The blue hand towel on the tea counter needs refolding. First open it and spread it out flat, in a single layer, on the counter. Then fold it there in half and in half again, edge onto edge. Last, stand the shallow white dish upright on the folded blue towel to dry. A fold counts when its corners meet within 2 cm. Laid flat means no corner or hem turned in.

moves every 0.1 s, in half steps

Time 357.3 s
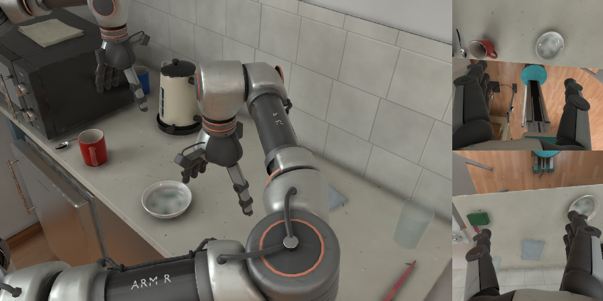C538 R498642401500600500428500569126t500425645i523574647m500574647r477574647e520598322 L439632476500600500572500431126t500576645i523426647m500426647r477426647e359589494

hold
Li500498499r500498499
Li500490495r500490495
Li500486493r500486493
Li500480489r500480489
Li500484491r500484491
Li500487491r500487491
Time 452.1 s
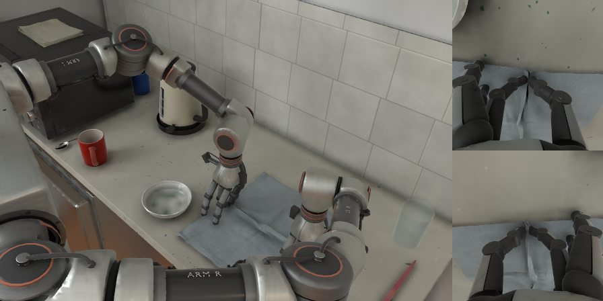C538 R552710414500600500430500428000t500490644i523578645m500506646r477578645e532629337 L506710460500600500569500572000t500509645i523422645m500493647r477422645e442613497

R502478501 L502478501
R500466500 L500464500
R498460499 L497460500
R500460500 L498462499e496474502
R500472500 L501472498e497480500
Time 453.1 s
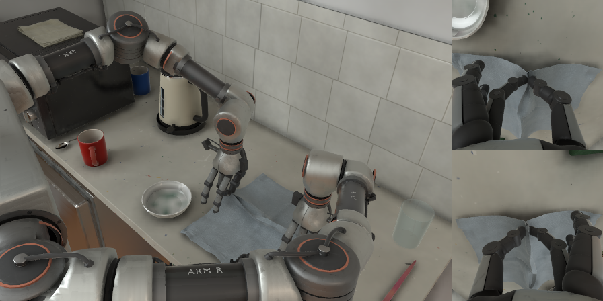C538 R552699414500600500430500428000t500490644i523578645m500506646r477578645e533624335 L506699461500600500570500572000t500509645i523422645m500494647r477422645e440605497

R498492496 L497490497
R494478492e502480488 L494478492
R488458487 L488458487
R481440482 L481442482
R477426478 L478426476
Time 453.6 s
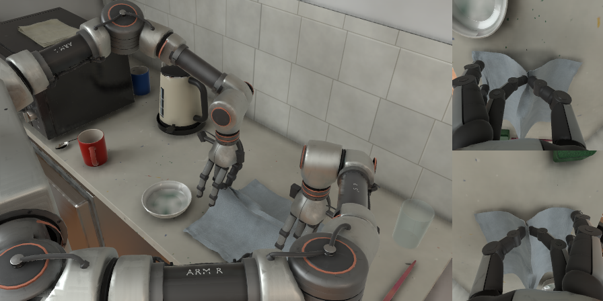C538 R549688411500600500430500428000t500490644i523578645m500506646r477578645e534618331 L502688457500600500570500572000t500509645i523422645m500494647r477422645e438599498

R474416475 L475418474
R469420469 L469420469
R464428462 L463428463
R458440454 L456440456
R450452448 L450450448
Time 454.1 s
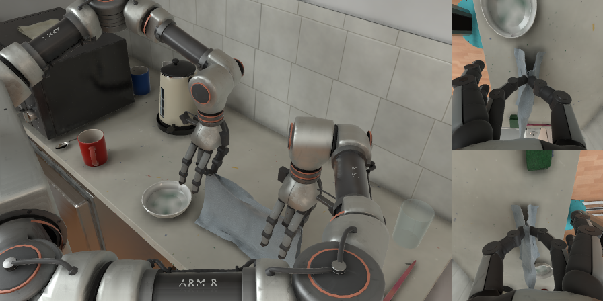C538 R539668400501600500430501428000t500490644i523578645m500506646r477578645e533608319 L492668447500600500569500572000t500509645i523422645m500494647r477422645e433585498

R442464441 L444464440
R436474436e487482437 L439474436
R436482433 L436482433e497464479
R434488432 L434488432
R434494432 L436494433
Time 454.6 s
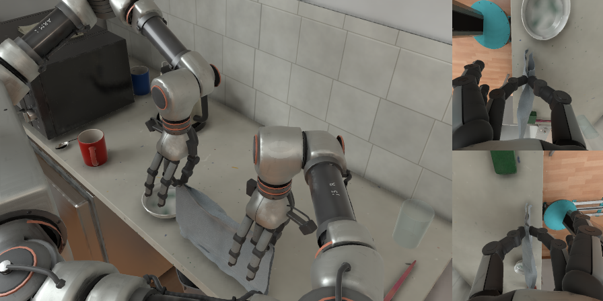C538 R521662382501600500430501428000t500490644i523578645m500506646r477578645e529605301 L474662428501600500569499572000t500509645i523422645m500494647r477422645e431574493

R441502437 L441500437
R456508456 L458508457
R478512479 L481514479
R508518512 L509518511
R534522537 L534522537
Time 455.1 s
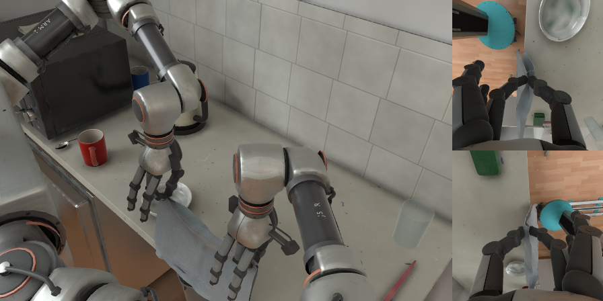C538 R515665376500600500430500428000t500490644i523578645m500506646r477578645e527607293 L469665422500600500570500572000t500509645i523422645m500494647r477422645e433573489

R553524555 L553522555
R561524564 L562524566
R562526566e517504564 L564526567
R562530566e515508560 L561530564
R561536561e512512560 L558536562
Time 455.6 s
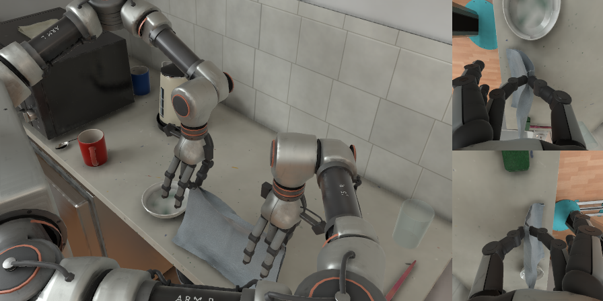C538 R532673393499600499430499428000t500490644i523578645m500506646r477578645e532609309 L486673440499600500570501572000t500509645i523422645m500494647r477422645e433583496

R559544560 L559544560
R558552559 L558550559
R555556556 L555554556
R551560554 L551560554e516544500
R550562552 L550562550
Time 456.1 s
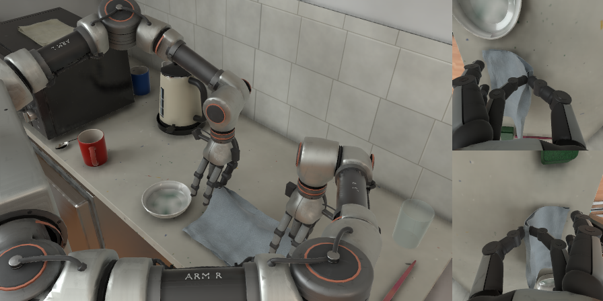C538 R546686408499600499430499428000t500490644i523578645m500506646r477578645e534616327 L500686455499600500569501572000t500509645i523422645m500494647r477422645e437596498

R550562550 L548560546
R547560547 L545560546
R542558543 L542558543
R537554539 L537554539
R531546531 L531546531
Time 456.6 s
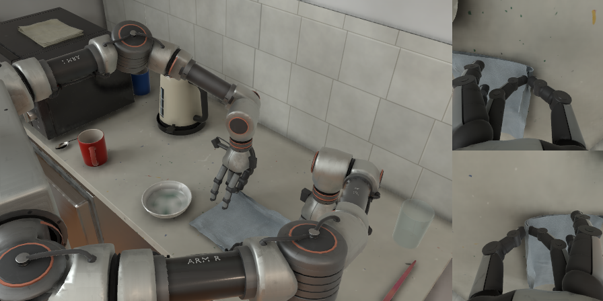C538 R558702420499600499430498428000t500490644i523578645m500506646r477578645e531626344 L512702467499600500569501572000t500509645i523422645m500494647r477422645e442611496

R526538525 L525536523
R519526518 L518526515
R511518512t500531480m500456464 L512516510t500468479m500545462
R506508505t500522487i500506497m500467477r500506497 Lt500478486i500494497m500535475r500494497
Rt500504496i500517490m500492493r500514492 L502502501t500497496i500486492m500509493r500486492
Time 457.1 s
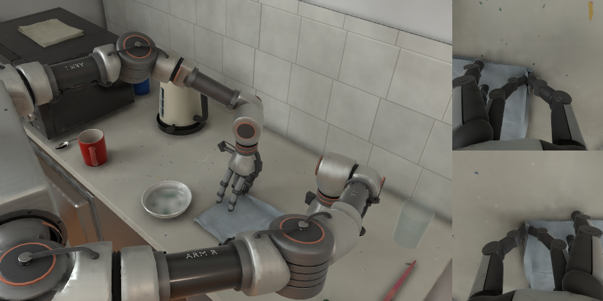C538 R563709425500600499430499428000t500489645i523580644m500506646r477580644e529631352 L516709472500600500570500572000t500509645i523420644m500493647r477420644e444617494

Rt500489500i500518489m500512500r500519489 Lt500512500i500481489m500488499r500481489
R500500500t500487500m500516500r500515490 Lt500514501i500485490m500484500r500485490
Rt500485502i500512491m500518502r500511492 Lt500516501i500489492m500482501r500489492
Rt500492501m500510501r500508493 Lt500509501i500492493m500490501r500492493
Rt500497501i500506495m500503501r500505496 Lt500503500i500495496m500497500r500495496
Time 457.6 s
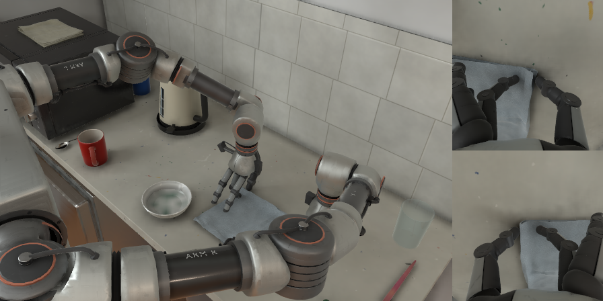C538 R563709425500600500430500428028t500477645i523601631m500523646r477600631e529631352 L516709472500600500570500572028t500523645i523400631m500478646r477400631e444617494

Rm500499500r500503498 Li500497498m500501500r500497498
Rt500501500 Lr500498499
Rr500501499 Li500499499
hold
R502500501
R506500505 L505500504
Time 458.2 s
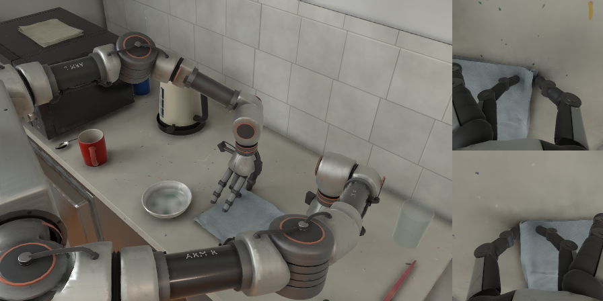C538 R563709425500600500430500428027t500477645i523602629m500522647r477602629e529631352 L516709472500600500570500572027t500523645i523398629m500479646r477397629e444617494

R509500511 L511500512
R516498519 L519498518
R522494526 L523494525
R527478528 L525478526
R523460525 L525460523
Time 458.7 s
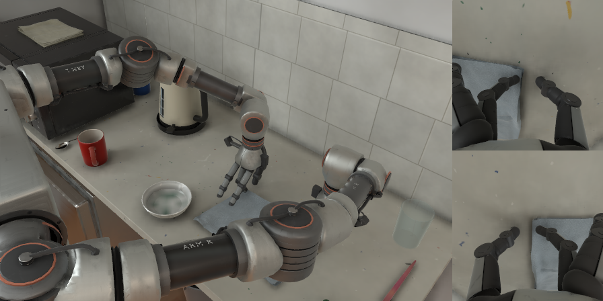C538 R568707430499600499430499428027t500477645i523602629m500522647r477602629e526631361 L521707477500600500569501572027t500523645i523398629m500479646r477397629e445619492

R517446517 L517446517
R509440511 L509440511
R503452505 L505450504
R503466503 L502468501
R502484501 L502484501
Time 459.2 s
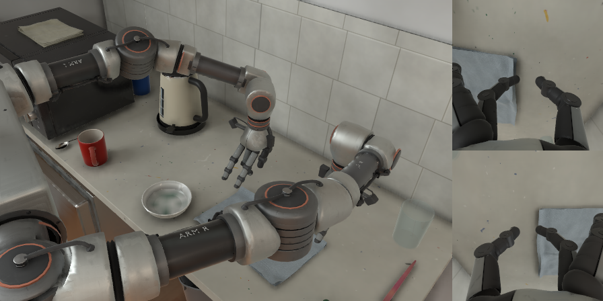C538 R570693433500600500430500428027t500477645i523602629m500522647r477602629e525625365 L524693480500600500570500572027t500523645i523398629m500479646r477397629e445612492

hold
hold
hold
L497506497t500497500m500502500
L492512494t500495500m500504500
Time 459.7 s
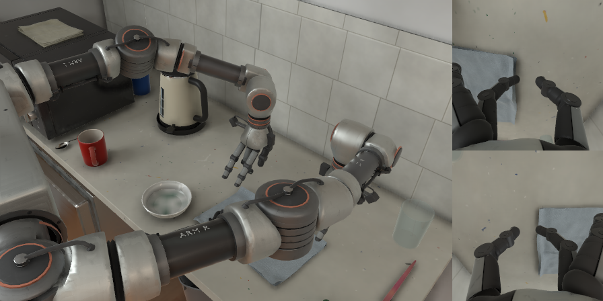C538 R570693433500600500430500428027t500477645i523602629m500522647r477602629e525624365 L524693479500600500569500572026t500523645i523398629m500479646r477397629e445612492

L486522488t500495500m500504500
L482530485t500499500m500501500
L477536481t500492497i500501502m500512496r500502501
L477538481t500499500i500500501m500502500r500501500
L482536485t500494498i500501502m500508497r500501500
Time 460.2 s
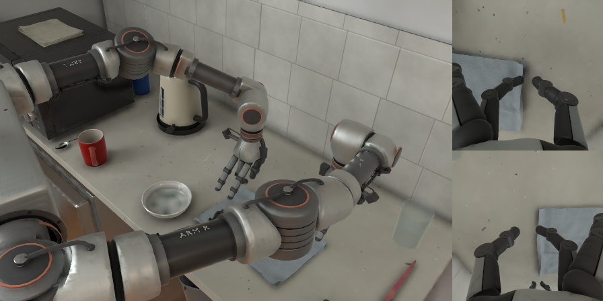C538 R570693433500600500430500428027t500477645i523602629m500522647r477602629e525624365 L519702475500600500570500572011t500516644i523397629m500488645r477399631e443614495

L486534488t500489496i500505505m500514494r500504504e500508500
L492528494t500502501i500500499m500497502r500499499
L498520496t500504502i500499499r500498499
L500514500i500496497
L500508500i500497498r500497497
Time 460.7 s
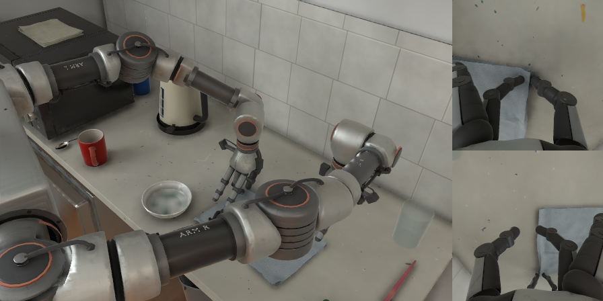C538 R570693433500600500430500428027t500477645i523602629m500522647r477602629e525624365 L517708473500600500570500572012t500516644i523400632m500486646r477399631e444617494

Li500497497m500498500r500498498
Li500499499
Lt500497500m500503500
Lt500495500m500505500
hold
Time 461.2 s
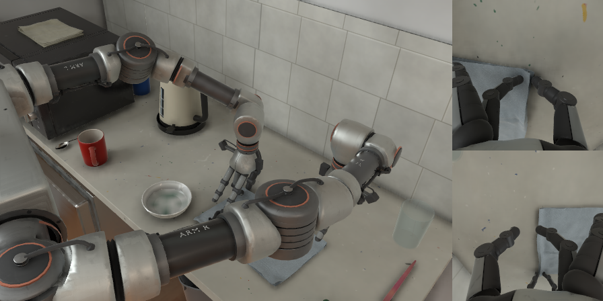C538 R570693433500600500430500428027t500477645i523602629m500522647r477602629e525624365 L517709473500600500570500572012t500516645i523399631m500486647r477399631e444617494

Lt500495500m500505500
Lt500495500m500505500
Lt500495500m500505500
Lt500495500m500506500
Lt500495500m500506500
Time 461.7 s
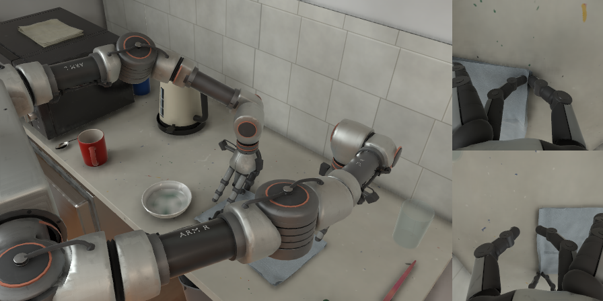C538 R570693433500600500430500428027t500477645i523602629m500522647r477602629e525624365 L517709473500600500570500572000t500510645i523399631m500492647r477399631e444617494

Lt500494499m500507499
Lt500495499m500508498
Lt500485493i500500499m500522488r500500499
Lt500474484i500502502m500539473r500502502
Lt500465476i500505504m500549458r500505504
Li500506505r500506505
Li500507505r500507505
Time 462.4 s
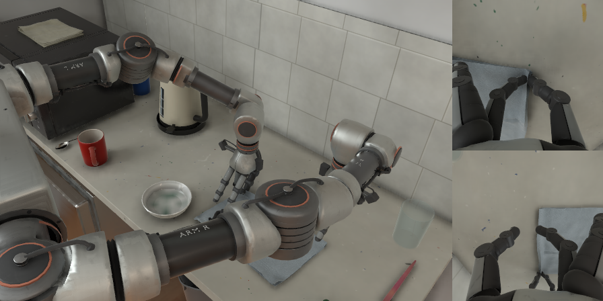C538 R570693433500600500430500428027t500477645i523602629m500522647r477602629e525624365 L517709473500600500570500572000t500508646i523404635m500493648r477404635e444617494

Li500506505m500548459r500507505
hold
Li500504503r500505503
L502500501i500502501
L505500507r500503502
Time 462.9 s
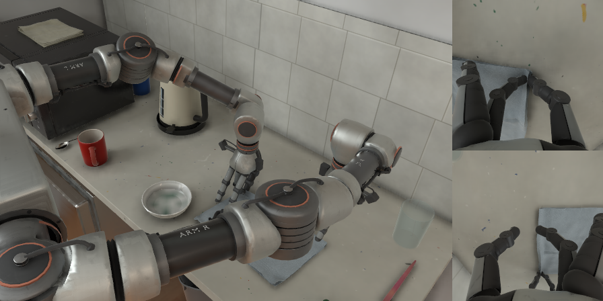C538 R570693433500600500430500428027t500477645i523602629m500522647r477602629e525624365 L517709473500600500569500572000t500508646i523412641m500493648r477413641e444617494

L509498511r500504502
L512498510
L512498510r500502501
Lr500503501
Lr500503501
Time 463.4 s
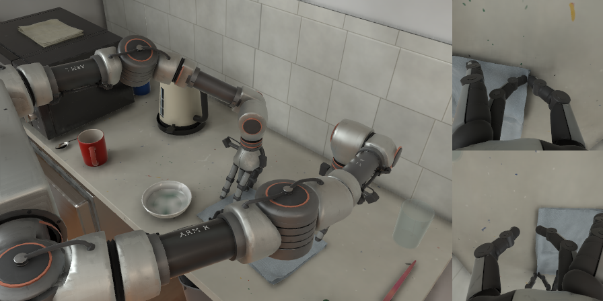C538 R570693433500600500430500428027t500477645i523602629m500522647r477602629e525624365 L520708476500600500569500572000t500508646i523415643m500493648r477417643e445619493

hold
Lr500504501
Lt500467477m500548460r500503501
Lt500476485m500537473r500496498
Lt500495495i500489493m500512491r500487493
Lt500510499i500483487m500492498r500481489
Lt500512500i500484488m500489499
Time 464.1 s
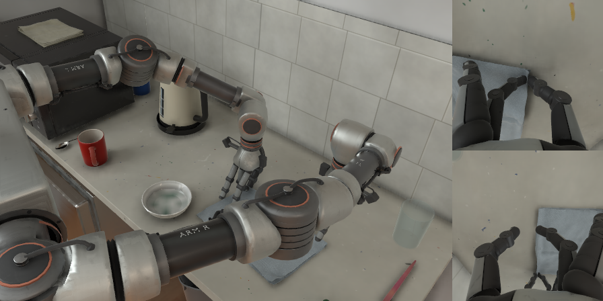C538 R570693433500600500430500428027t500477645i523602629m500522647r477602629e525624365 L519708476500600500570500572000t500509644i523410639m500492646r477411639e445618493

Lt500514501m500487500r500488491
Lt500508501i500493494m500492501r500492493
Lt500503500m500497500
Li500496496m500501500
L500502500t500499500
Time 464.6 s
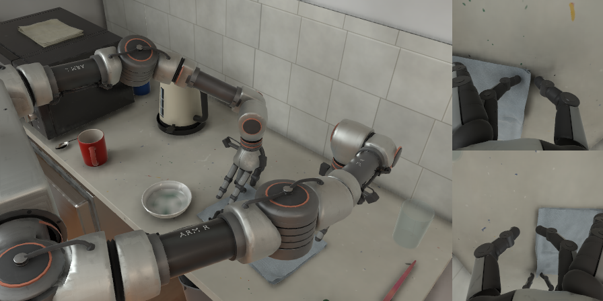C538 R570693433500600500430500428027t500477645i523602629m500522647r477602629e525624365 L519708476500600500570500572022t500520645i523400632m500481646r477398629e445618493

hold
L500502500
L500502500
L500502500
L502502501
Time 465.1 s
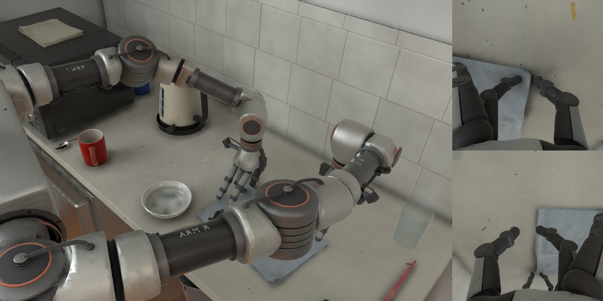C538 R570693433500600500430500428027t500477645i523602629m500522647r477602629e525624365 L519709476500600500570500572020t500520645i523400632m500482646r477397629e445619493

L505502504
L509500508
L516498516
L522494521
R500500500500498500500 L522482521
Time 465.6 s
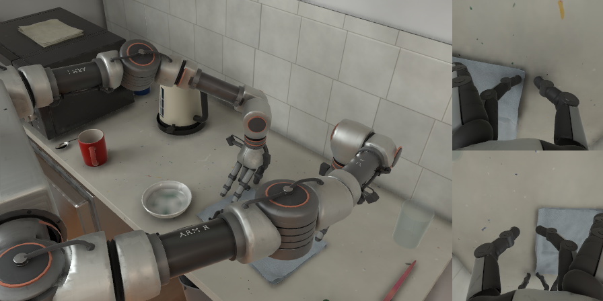C538 R570693433500600500430500428027t500477645i523602629m500522647r477602629e525624365 L523708479500600500570500572020t500520645i523400632m500482646r477397629e446621491

R500500500500496500500 L518466513500496500500
R500500500500490500500 L508454496501488498500
R500498500500484500500 L497454482503482497500
R498498499500488500500 L497470485503488497500e493486512
R500500500 Le490522512
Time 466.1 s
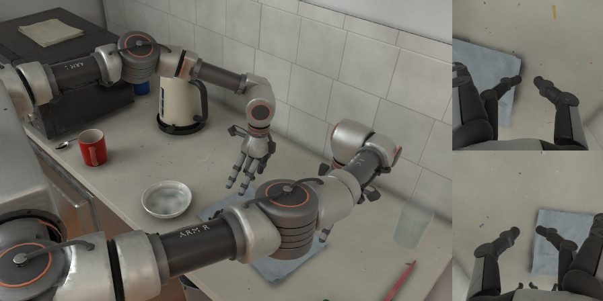C538 R570693433500600500437500422027t500477645i523602629m500522647r477602629e525624365 L525698478502600501562498578020t500520645i523400632m500482646r477397629e446616492

R502502501 Le491538514
Le488546514
Re498500499 Le484570516
Le487552515
Le487554515
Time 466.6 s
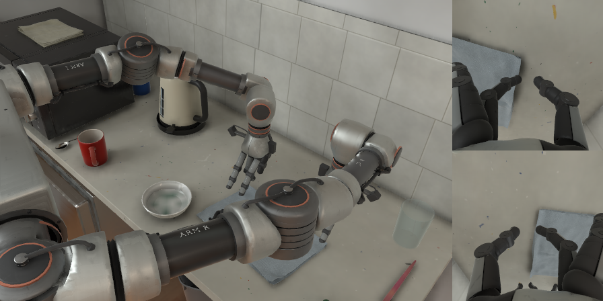C538 R570693433500600499437500422027t500477645i523602629m500522647r477602629e525624365 L525698478501600501562498578020t500520645i523400632m500482646r477397629e446616492

Le487554515
R499500502500496500500t500498500m500502500e499500502 L500500497500498500500t500503500m500497500e477614518
R495500503500480500500t500492500m500508500e503496497 L491488474501480496500t500508500m500492500e466644521
R485498508500460500500t500491500 L483476465505454491500t500512500m500488500
R474496515500448500500 L477470447509436486500
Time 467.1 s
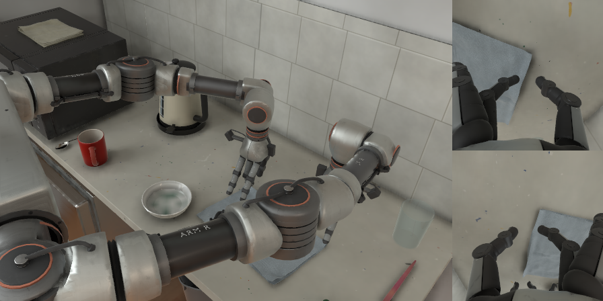C538 R569693434500600499451500413037t500472645i523602629m500527647r477602629e525624364 L523696472504600502551496586031t500525645i523400632m500476646r477397629e442633495

R463496519500442500500t500496500m500503500 L475482424506438487500
R455498522502440501500 L477490415503440487500
R450500526502440501500 L479496417502440486500
R447504529500440500500 L476500420499440486500
R445506532500440500500 L475502421499440486500
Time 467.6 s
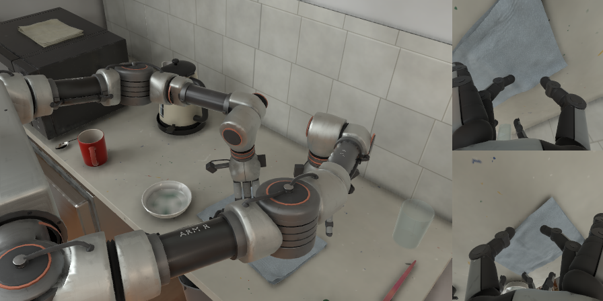C538 R558692440500600500500500400043t500469645i523602629m500529647r477602629e525623365 L518694452514599510499489599044t500532645i523400632m500470646r477397629e442636494

R442508532500440500500 L476506420499440483500
R444512529500440500500 L476508420497440482500
R451514527499446502500 L479508425496446483500
R459514523500454503500 L482510438496456486500e515528463
R469510518502468501500 L487510453496470489500e502558463
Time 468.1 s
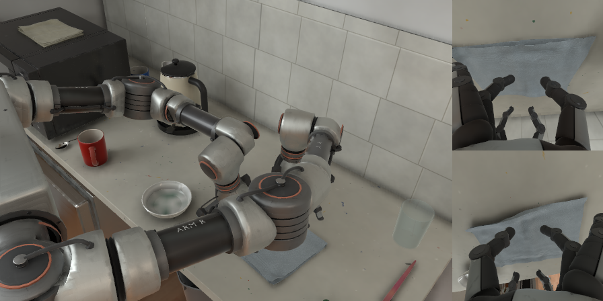C538 R542696449500600500557500418043t500469645i523602629m500530647r477602629e523624369 L511696430522596518444497583044t500532645i523400632m500470646r477397629e447641485

R480506512500480500500 L492506469498480493500e490584463
R491504505500490500500 L495504488500488497500e489562473
L498502499e495522491
R500500500
L500500500500500500500
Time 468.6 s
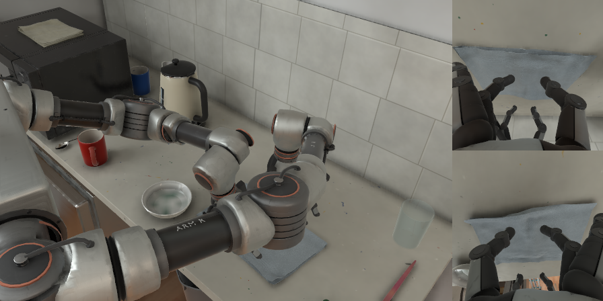C538 R539697450500600500564500423043t500469645i523602629m500530647r477602629e522625370 L510696426523595520436500576044t500532645i523400632m500470646r477397629e445654479

R500500500 L500500500
R500506500 L500506500
R500514497 L500514500
R500524497 L498526499
R500534497 L498536499
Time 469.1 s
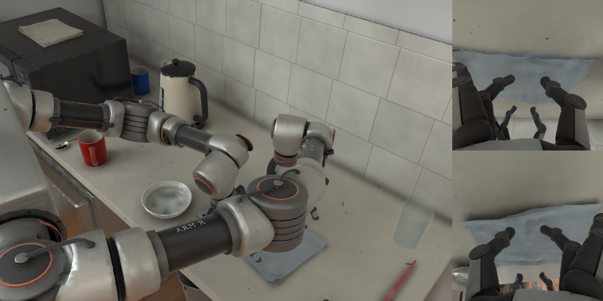C538 R539701450500600500564500423043t500469645i523602629m500530647r477602629e522626370 L510701426523595520435500576044t500532645i523400632m500470646r477397629e444655479

R498540496 L498540499
R498542496 L498540499
R498536496 L497536497
R500528497 L498526499
R501516498 L500516500
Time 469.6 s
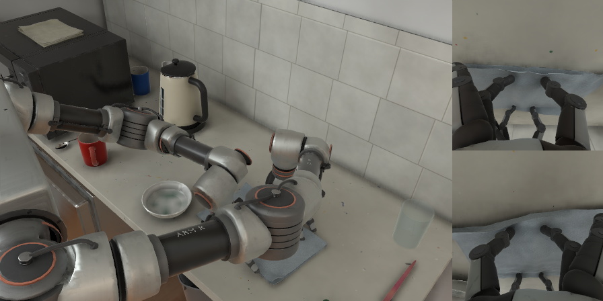C538 R539710449500600500564500423043t500469645i523602629m500530647r477602629e521632370 L509709425523595520435500576044t500532645i523400632m500470646r477397629e443660478

R500508500 L500510500
R500508500
hold
Rt500502500m500498500 Lt500498500i500497497m500501501
Rt500505500m500495500 Lt500495500m500504500
hold
Rt500505500 Lm500505500
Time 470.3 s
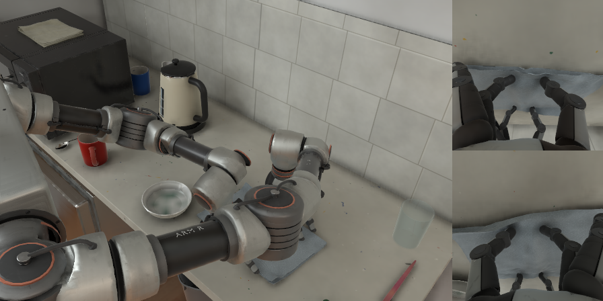C538 R539710449500600500564500423039t500471645i523602629m500527646r477602629e521632370 L509710425524595520435500576041t500530645i523401632m500472646r477397629e442660478

Rt500505500m500496500 Lt500495500
Rt500505500m500496500 Lt500495500m500504500
Rt500505500m500496500 Lm500504500
Rt500505500m500496500 Lt500495500m500504501
Rt500505500m500496500 Lt500495500m500504501
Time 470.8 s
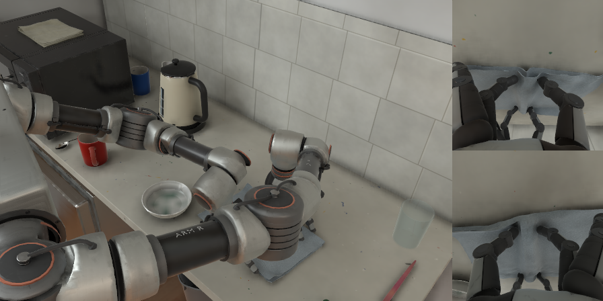C538 R538710449500600500564500423029t500476645i523602629m500523646r477602629e521632370 L509710425523595520435500576033t500528645i523401632m500477646r477397629e442660478

Rm500496500 Lt500495500m500504500
Rt500504500m500496500 Lt500494500m500505500
Rt500504500m500496500 L502508501t500494500m500505500
Rt500504500m500496500 Lm500505500
Rt500504500m500496500 Lt500494500m500505500
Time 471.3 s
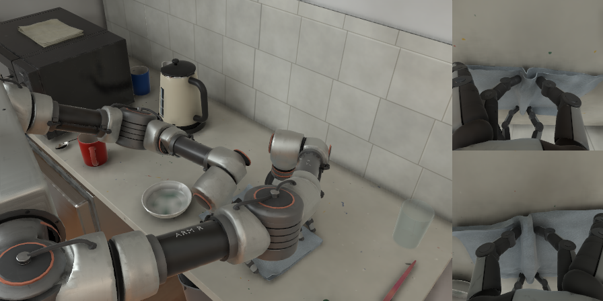C538 R538710449500600500564500423019t500481645i523602629m500518646r477602629e521632370 L509710425523595520435500576024t500524645i523401632m500482647r477397629e442660478

Rt500504500 Lt500494499m500505500
Rt500504500m500496500 Lt500493499m500505500
Rt500504501 Lm500505500
Rt500504501m500496501 Lt500494500m500505500
Rt500504501m500496501 Lt500494500m500505500
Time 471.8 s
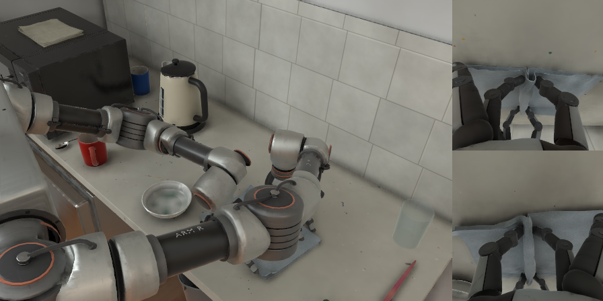C538 R538710449500600500564500423010t500485645i523602629m500513646r477602629e521632370 L509710425523595520435499576013t500519645i523401632m500489647r477397629e442660478

Rt500505500m500496500 Lm500505500
Rt500505500m500495500 Lt500494500m500505500
Rt500505500m500495500 Lt500494499m500505500
Rt500505500m500495500 Lt500493499m500505500
Rt500500499m500494500 Lm500506500
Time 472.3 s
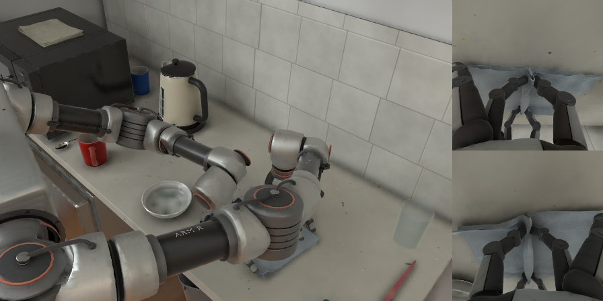C538 R538710449500600500564500423002t500490645i523602629m500509647r477602629e521632370 L509710425523595520435499576003t500515645i523401632m500494647r477397629e442660478

Rt500502499m500497499 Lt500494500
Rt500513494i500498502m500481490r500499502 Lt500494499m500502499
Rt500526486i500494505m500465476r500497503 Lt500487494i500498498m500518490r500502502
Rt500534478m500455463r500494505 Lt500475486i500501500m500535475r500504503
Ri500494505r500494505 Lt500465478i500503503m500547460r500506505
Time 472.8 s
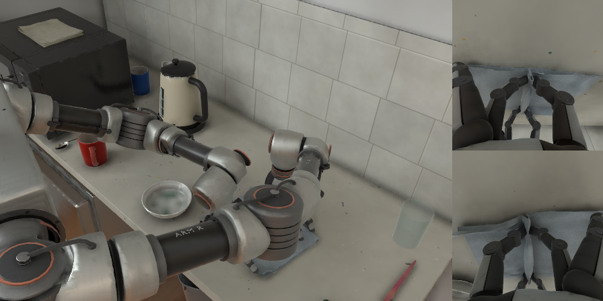C538 R538710449500600500564500423000t500490645i523598633m500508647r477600631e521632370 L509710425523595520435500576000t500513645i523402634m500495647r477399630e442660478

Ri500494505r500494505 Li500505504r500506505
Ri500493505r500494505 Lt500466479i500505503r500506505
Ri500493505r500493505 Li500505503r500506505
Ri500494504r500493505 Li500504503r500507505
Ri500494504r500493504 Li500507504r500507504
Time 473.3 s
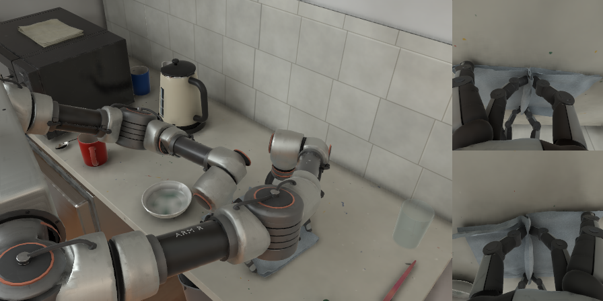C538 R539710449500600500564500423000t500491645i523590639m500508647r477591638e521632370 L509710425523595520435500576000t500513645i523410639m500496647r477407637e442660478

Ri500495503r500493504 Lr500507504
Rr500494503 Li500503502r500507504
Rr500494503 Li500503502r500507504
Ri500498501r500494503 Li500504502r500507504
Ri500498501r500495503 Li500501501r500507503
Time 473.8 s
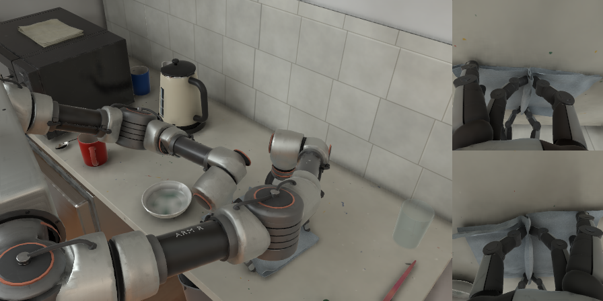C538 R539710449500600500564500423000t500491645i523584643m500508647r477582643e521632370 L509710425523595520435500576000t500513645i523416643m500496647r477418643e442660478

Rr500496502 Li500501500
Ri500498501 Li500501500
Li500499499
Li500502501
Ri500498500 Li500504502
Li500503502
R503502500i500498501 L502502501i500503501
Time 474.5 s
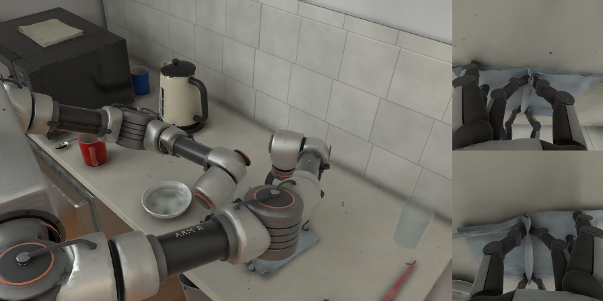C538 R539710449500600500564500423000t500491645i523580644m500508647r477578645e521632370 L509710425524595520435500576000t500513645i523417643m500496647r477423645e442660478

R503496500i500497501 L502494501
R500482500 L502480501i500502501
R500466500 L502466501t500468480i500503501m500545463
R500460500 L500462500t500473485i500505502m500539472r500502501
R498462499 L500462500t500478489m500532480r500505502
